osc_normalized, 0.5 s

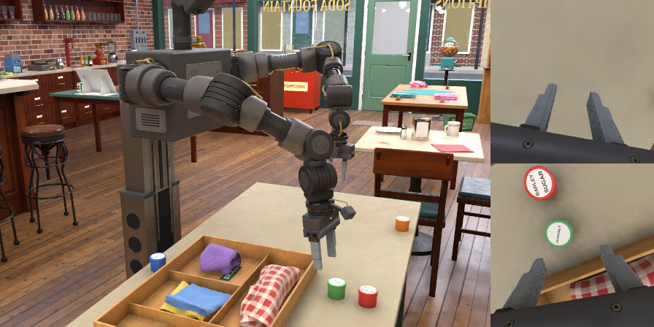R 654 -279 107, 13 0 -99, -11 -99 -1, 69. L 505 270 153, 0 0 -100, 100 0 0, 40. Base. Camera 1000 -1351 657, -45 85 -26, 88 47 0

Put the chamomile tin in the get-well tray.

[0.142, 0.087, -0.435, -0.023, -0.036, 0.147, -0.25, 0.000, 0.000, 0.000, 0.000, 0.000, 0.000, 0.28, 0.000, 0.000, 0.000]
